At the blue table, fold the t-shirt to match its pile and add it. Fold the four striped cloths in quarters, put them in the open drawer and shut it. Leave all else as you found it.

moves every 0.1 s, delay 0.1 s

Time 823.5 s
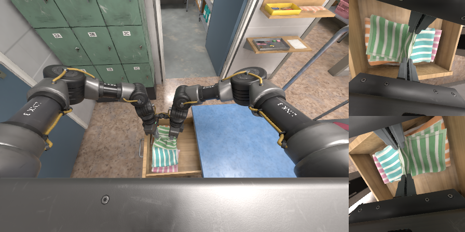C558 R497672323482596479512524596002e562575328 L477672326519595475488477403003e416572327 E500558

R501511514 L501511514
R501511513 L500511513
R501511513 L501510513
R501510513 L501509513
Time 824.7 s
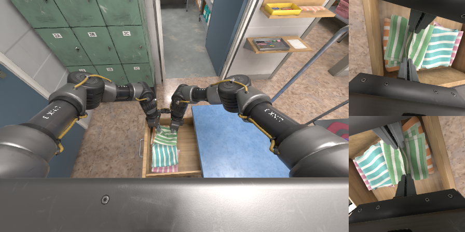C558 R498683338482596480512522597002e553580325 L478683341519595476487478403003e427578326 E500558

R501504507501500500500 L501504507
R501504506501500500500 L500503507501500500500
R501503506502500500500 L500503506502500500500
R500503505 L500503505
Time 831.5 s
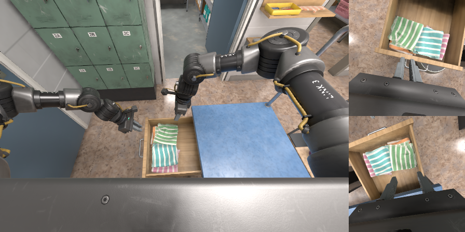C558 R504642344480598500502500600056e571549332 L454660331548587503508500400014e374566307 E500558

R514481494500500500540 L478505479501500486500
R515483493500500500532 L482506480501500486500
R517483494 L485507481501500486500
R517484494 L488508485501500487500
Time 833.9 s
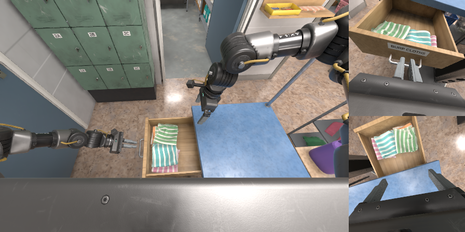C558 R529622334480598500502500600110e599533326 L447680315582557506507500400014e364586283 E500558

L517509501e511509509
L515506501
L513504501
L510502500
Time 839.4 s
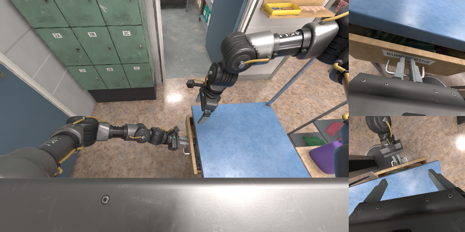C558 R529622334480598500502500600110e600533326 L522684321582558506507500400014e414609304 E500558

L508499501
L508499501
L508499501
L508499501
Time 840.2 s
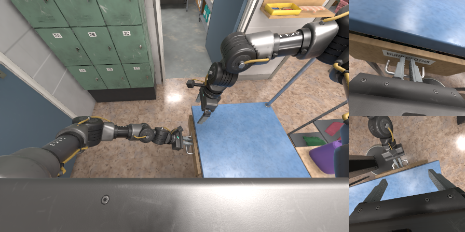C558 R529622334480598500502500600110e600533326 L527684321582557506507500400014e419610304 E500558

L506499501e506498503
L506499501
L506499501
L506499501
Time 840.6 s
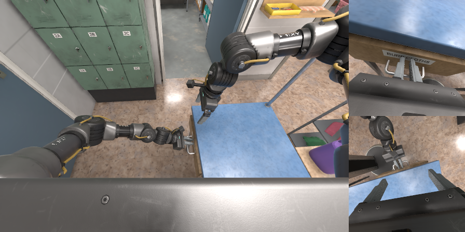C558 R529622334480598500502500600110e600533326 L529684321582558506507500400014e420609305 E500558

L505499501
L505499501
L505499501
L506499501
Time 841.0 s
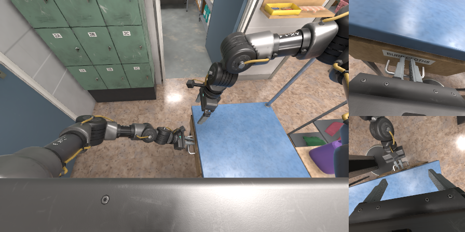C558 R529622334480598500502500600110e600533326 L530684321582558506507500400014e421609305 E500558

L506499501
L506499501
L505499501
L505499501
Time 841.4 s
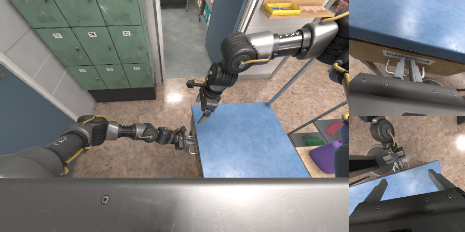C558 R529622334480598500502500600110e600533326 L531684321582558506507500400014e422610305 E500558

L506499501
L508499501
L509499501
L501500500500500500500
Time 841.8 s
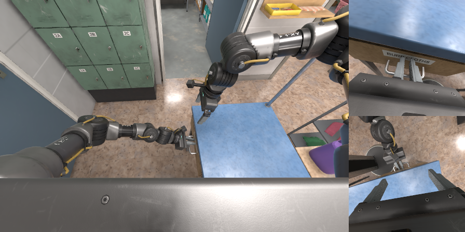C558 R529622334480598500502500600110e600533326 L532684321582558506507500400014e423610306 E500558

hold
L501500501
hold
hold
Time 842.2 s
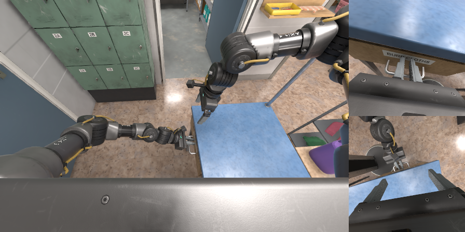C558 R529622334480598500502500600110e599533326 L531684321581558505506500400014e422610305 E500558

hold
L497498500500499499500
L493496500
L488495499
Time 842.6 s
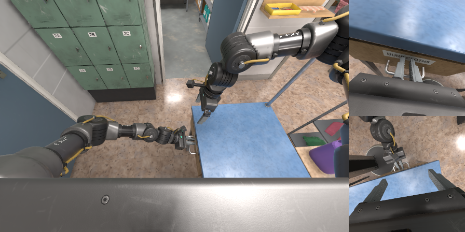C558 R529622334480598500502500600110e599533326 L531683321582557506507500400014e422610305 E500558

L486493499
L485492498
L484491498
L483489498
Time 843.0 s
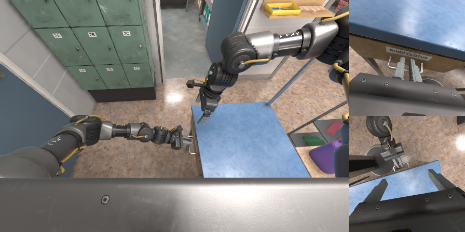C558 R529622334480598500502500600110e600533326 L526681321582557506508500400014e416608305 E500558

L481487499500500500540
L478485499500500500540
L476484498500500501540e475485502
L474482498500500501540e474482503
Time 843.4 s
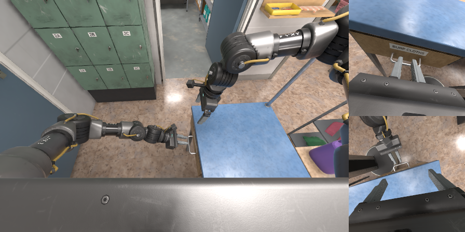C558 R529622334480598500502500600110e599533326 L517676320582557506508500400031e407605305 E500558

L473479498500500502540
L472476498499500502540
L470474497499500502536
L470473497
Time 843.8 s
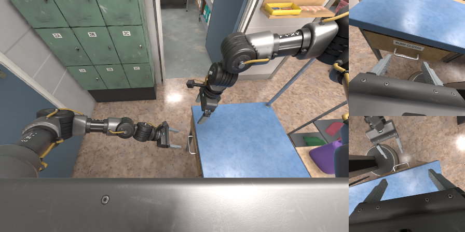C558 R529622334480598500502500600110e599533326 L506667319580559506508500400088e395597305 E500558

L470474497500500502500
L471474498500500503500
L472474498500501503500
L474475498499501504500
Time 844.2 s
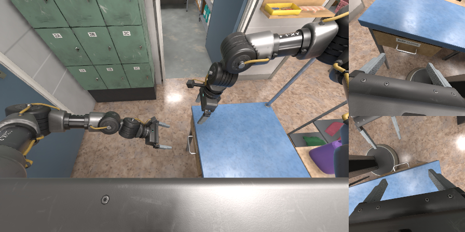C558 R529622334480598500502500600110e600533326 L494656318578562507508500400110e383587304 E500558

L475476498499500504500e480472498
L476476498500500504500
L477477498500500503500
L479477498499500503500
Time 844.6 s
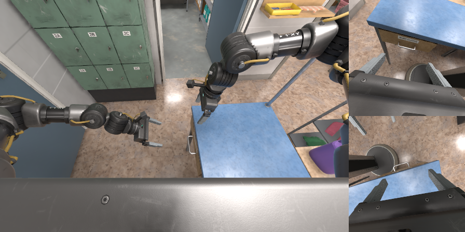C558 R529622334480598500502500600110e599533326 L483646318575566506508500400110e374576302 E500558

L480479498499501503500
L482481499500501503500
L484484499500500503500
L491490499
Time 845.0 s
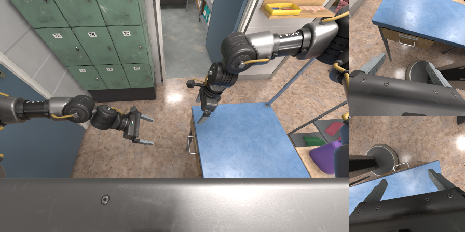C558 R529622334480598500502500600110e599533326 L475637317572569506508500400110e367568299 E500558

L497496499
hold
hold
hold
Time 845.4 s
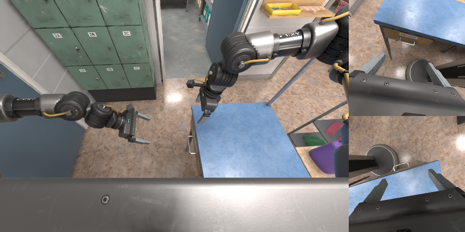C558 R529622334480598500502500600110e599533326 L472635317571570506508500400110e366565298 E500558

L500500500
hold
hold
hold
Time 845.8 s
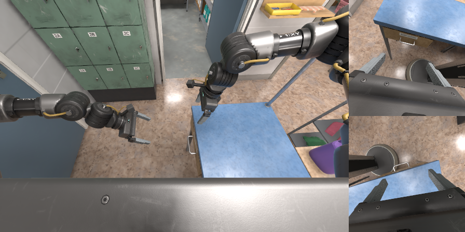C558 R529622334480598500502500600110e599533326 L472635317571570506508500400110e366565298 E500558

hold
hold
hold
hold
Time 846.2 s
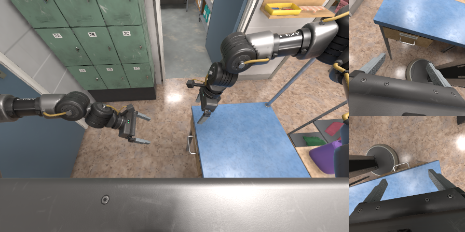C558 R529622334480598500502500600110e599533326 L472635317571570506508500400110e366565298 E500558

done
